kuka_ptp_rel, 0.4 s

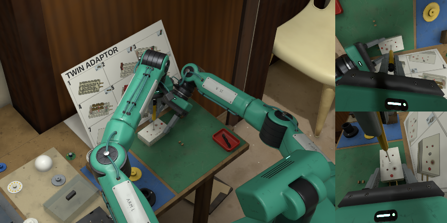R joints 76 8 -72 29 -59 87 -94, 758 -22 30, -27 74 -61, 94 35 0, 57. L joints 92 4 -82 50 85 -97 -139, 747 4 135, 1 0 -100, 9 100 0, 13. Torso joints 529. Camera -382 518 1493, 60 -30 -74, -43 -90 2

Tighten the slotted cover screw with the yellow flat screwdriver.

R: PTP_REL {A1 -0.05, A2 0.09, A3 0.00, A4 0.19, A5 -0.01, A6 -0.08, A7 0.05}
R: GRIP(47.4)
L: PTP_REL {A1 0.11, A2 0.03, A3 0.86, A4 0.03, A5 -0.39, A6 -0.58, A7 -15.98}
L: GRIP(0.0)
